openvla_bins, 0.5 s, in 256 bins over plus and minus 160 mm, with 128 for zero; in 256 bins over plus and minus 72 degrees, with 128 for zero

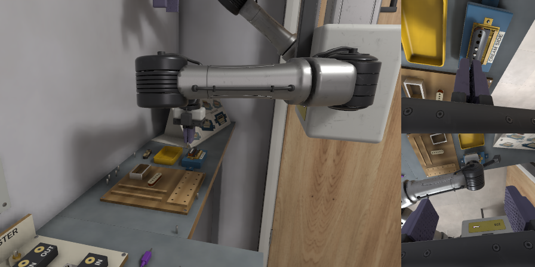R -99 -371 786, -3 95 31, 22 -30 93, 94. L -38 16 901, -3 95 31, 97 10 -21, 3. Base. Camera 381, 3 -95 -31

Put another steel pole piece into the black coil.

128 128 128 128 128 128 255 138 131 154 128 128 128 0 128 128 128
